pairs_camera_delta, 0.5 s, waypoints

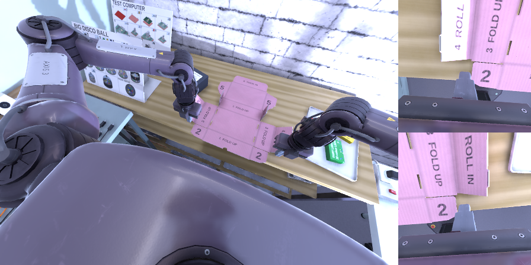R 336 88 562, 2 43 90, 91 36 -19, 0. L -47 -64 641, 1 43 90, 91 36 -19, 0. Base. Head 24 62. Camera 598, 0 -46 -89

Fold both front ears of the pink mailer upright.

R: position x=-2 y=+17 z=+31 rotation rx=-2.3 ry=-1.0 rz=+0.6 | L: position x=+2 y=+18 z=+30 rotation rx=-2.2 ry=-0.8 rz=+0.2 grip=+1 | base forward=+0 left=+0 turn_left=+0.0
